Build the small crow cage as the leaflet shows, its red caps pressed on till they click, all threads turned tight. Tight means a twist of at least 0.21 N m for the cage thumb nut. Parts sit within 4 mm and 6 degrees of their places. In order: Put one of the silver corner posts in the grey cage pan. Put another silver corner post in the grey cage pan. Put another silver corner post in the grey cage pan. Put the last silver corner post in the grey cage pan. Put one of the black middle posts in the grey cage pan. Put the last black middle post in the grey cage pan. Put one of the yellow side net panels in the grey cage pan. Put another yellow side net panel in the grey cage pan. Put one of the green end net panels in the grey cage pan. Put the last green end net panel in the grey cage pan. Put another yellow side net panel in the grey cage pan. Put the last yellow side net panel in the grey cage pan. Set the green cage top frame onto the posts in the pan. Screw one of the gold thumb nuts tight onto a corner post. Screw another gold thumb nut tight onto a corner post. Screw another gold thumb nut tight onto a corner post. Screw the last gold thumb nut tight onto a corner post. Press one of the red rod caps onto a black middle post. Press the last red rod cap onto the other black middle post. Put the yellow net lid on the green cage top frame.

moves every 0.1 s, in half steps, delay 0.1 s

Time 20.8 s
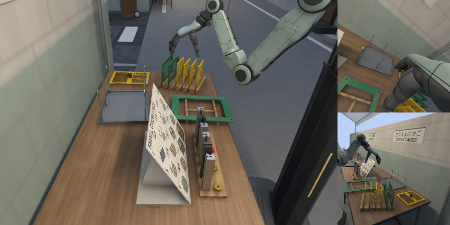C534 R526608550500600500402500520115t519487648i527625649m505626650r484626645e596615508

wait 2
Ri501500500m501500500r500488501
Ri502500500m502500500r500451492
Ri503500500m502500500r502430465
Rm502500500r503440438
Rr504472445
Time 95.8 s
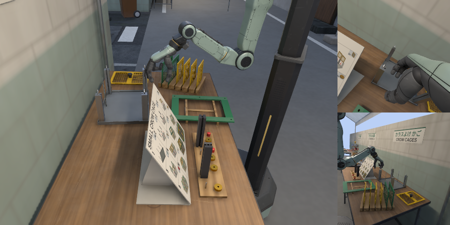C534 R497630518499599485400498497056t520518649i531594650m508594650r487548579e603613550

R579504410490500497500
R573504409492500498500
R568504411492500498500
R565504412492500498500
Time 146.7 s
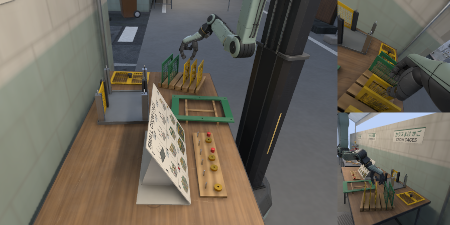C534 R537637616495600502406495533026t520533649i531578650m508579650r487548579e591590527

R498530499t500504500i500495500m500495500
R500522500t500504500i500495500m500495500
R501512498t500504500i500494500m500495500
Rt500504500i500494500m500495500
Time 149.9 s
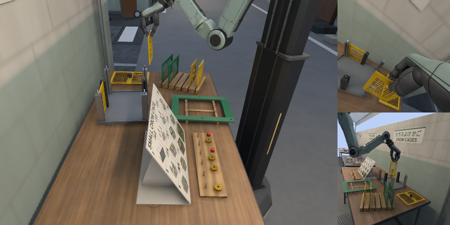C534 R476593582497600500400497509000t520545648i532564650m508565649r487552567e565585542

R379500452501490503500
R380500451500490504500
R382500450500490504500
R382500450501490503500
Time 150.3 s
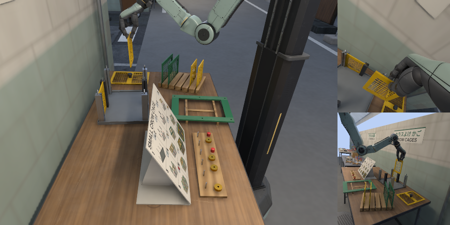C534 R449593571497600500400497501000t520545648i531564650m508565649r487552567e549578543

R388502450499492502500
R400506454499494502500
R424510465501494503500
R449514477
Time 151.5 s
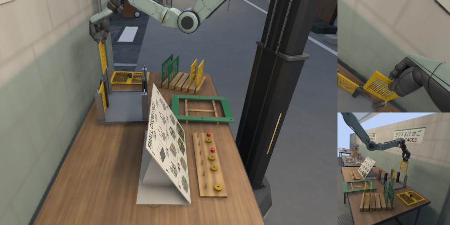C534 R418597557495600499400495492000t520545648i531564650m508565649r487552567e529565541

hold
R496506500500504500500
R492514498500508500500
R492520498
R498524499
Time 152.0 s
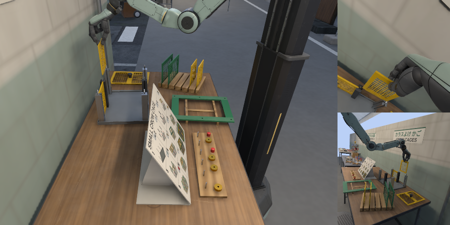C534 R417599557495600500400495496000t520545648i531564650m508565649r487552567e529565540

R500524500
R502524501
R500518500
R500514500
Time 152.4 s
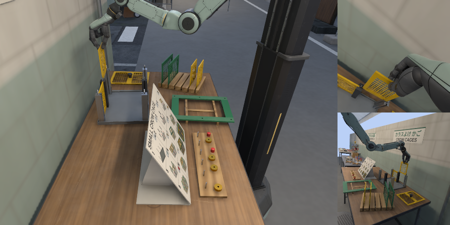C534 R417604557496600500400496496000t520545648i531564650m508565649r487552567e530566540

R501512498
R501512498
R500508500
hold
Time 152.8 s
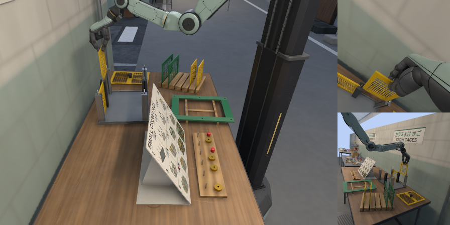C534 R417607557495600500400495496000t520545648i531564650m508565649r487552567e530567540

hold
hold
Rt504523491i496486494m499491496
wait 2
R503504499
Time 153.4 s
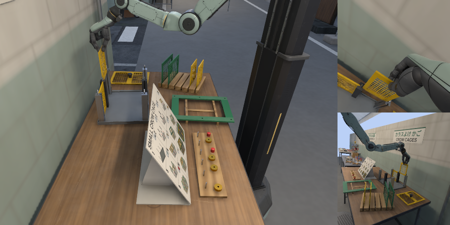C534 R417607557495600500400495496000t520545648i530564650m508565649r487552567e530567540

R503512499
R503528499501502503500
R504542500
R505560498501500503500
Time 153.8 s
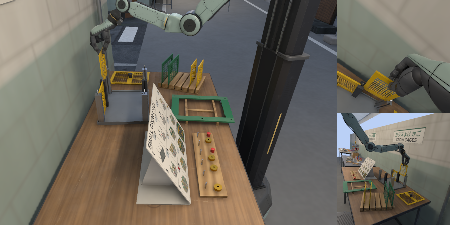C534 R417612557495600500400495496000t520545648i530564650m508565649r487552567e531568539

R503572499
R500578500
R500578500
R500576500
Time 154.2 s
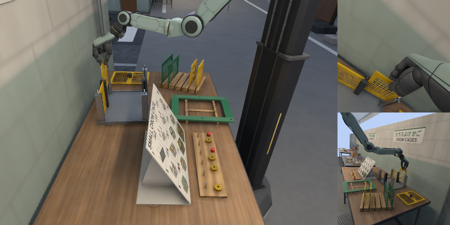C534 R417627557494600500400494496000t520545648i530564650m508565649r487552567e533569539

R500570500
R500556500
R502542501
R500524500
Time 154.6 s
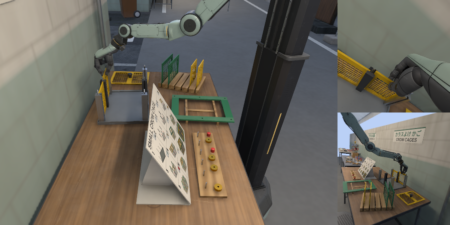C534 R417642557494600500400494496000t520545648i530564650m508565649r487552567e532568539

R500512500
hold
hold
hold
Rt503518494i498489496m500493497
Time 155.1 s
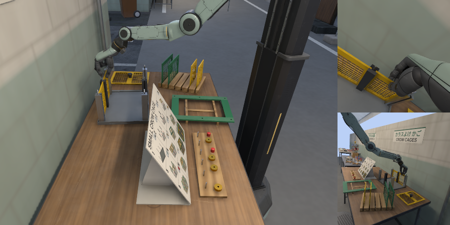C534 R417644557493600500400493496001t520545648i530564650m508565650r487552567e531567540

R500498500t501506498i499496499m500497499
Rt500499500i500501500m500501500
hold
Rm500501500
R500498500t500500499i500501500m500501500
R500488500t500498500i500503500m500503500
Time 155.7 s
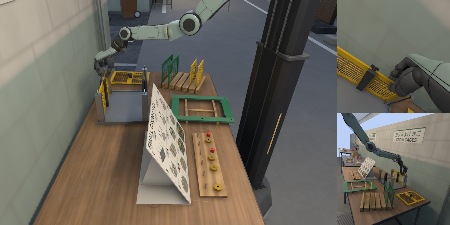C534 R417644557493600500400493496004t519543648i530566650m508567650r487552567e531567539

R502476501t500493500i500511500m500508499r500498503
R505456503t500489501i500512500m500511500r500497507
R510444507t500488501i500512500m500512501r500497508
R527448522498504499500t500493501m500508501r500498507
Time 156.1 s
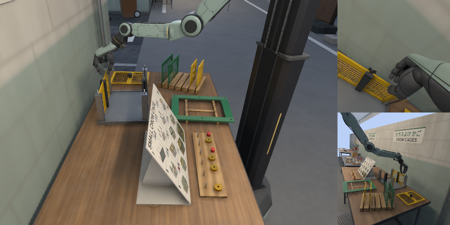C534 R418637558493600500400493496023t519535648i530576650m508576649r487549572e533569539

R550460540498506499500t500498500r500500505
R572478557501510498500r500500504
R589494572501512498500
R599502579498512499500
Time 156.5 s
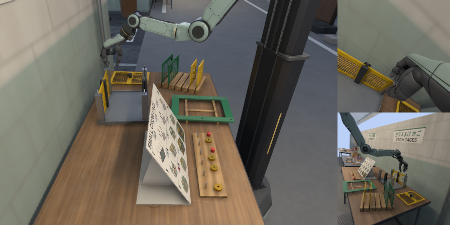C534 R430630568493600501400493502032t519531649i530581650m508582650r487548579e543575540

R601504580498512499500
R599506579499512497500
R599506581499512497500
R599506581499512497500
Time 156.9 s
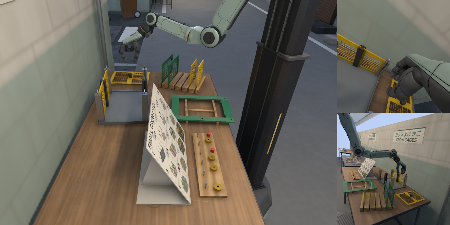C534 R452630585493600500401493511032t519531649i530581650m508582650r487548579e558582541

R600506582501512498500
R601504580501512498500
R601504580499514497500
R599504579500514496500
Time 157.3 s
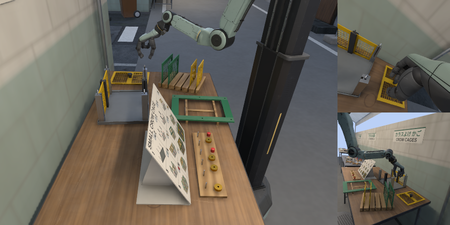C534 R474631603494600501402494520032t519531649i530581650m508582650r487548579e569585542

R599506579502512496500
R596506578501512498500
R589510572499512497500
R570514556501508498500
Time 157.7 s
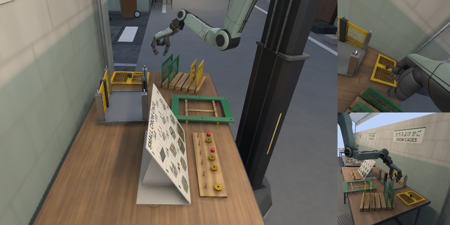C534 R496632620495600501405495530032t519531649i530581650m508582650r487548579e577587544

R548516539501506498500
R524516520
R507514508
hold
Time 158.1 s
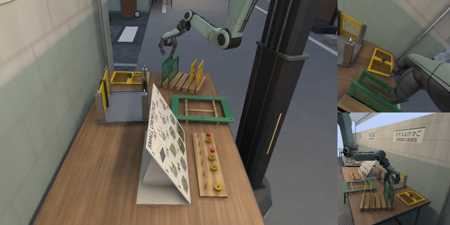C534 R505635627495600501406495533032t519531649i530581650m508582650r487548579e579586546

hold
hold
hold
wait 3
R500506500t500504500i500496500m500496500
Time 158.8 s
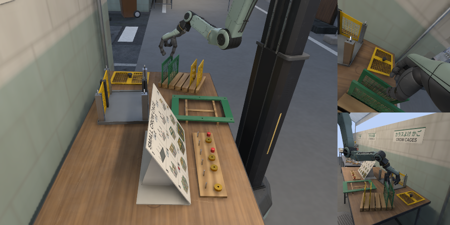C534 R505636627496600501406496533032t519531649i530581650m508582650r487548579e579586546

R500514500t500505500i500494500m500494500
R500522500t500505500
R500528500t500504500i500494500m500494500
R501528498t500504500i500494500m500494500
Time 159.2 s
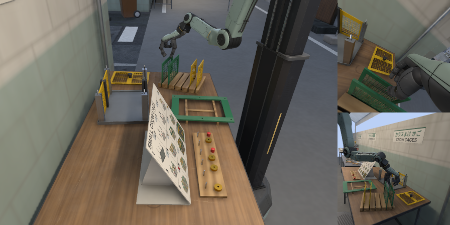C534 R505639627496600501406496533022t519535649i530576650m508577650r487548579e579586546

R501524498t500504500i500494500m500494500
R500516500t500504500i500494500m500494500
Rt500504500i500494500m500494500
R500500500t500504500i500494499m500494499
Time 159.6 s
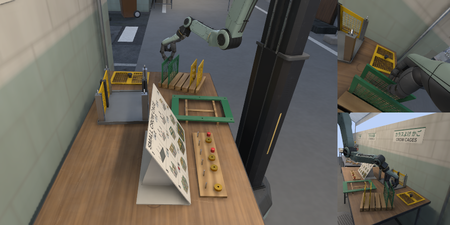C534 R505644627496600501406496533011t520540649i531569650m508570650r487548579e579586546

Rt500505500i500494499m500494499
Rt500501500i500499500m500499500
R500500500t501510497i499496499m500496498r500500499
Rt502519492i498491496m499492495r500500496
Rt503525490i497488495m499489494
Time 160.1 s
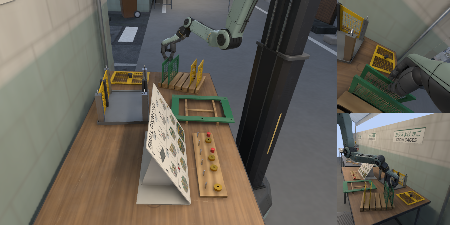C534 R505644627496600501406496533003t520543649i531565650m508565650r487548579e579586546

Ri497488495m499489494r500500496
Ri497488495m499489494r500500497
R500494500r500500497
R500488500r500501497
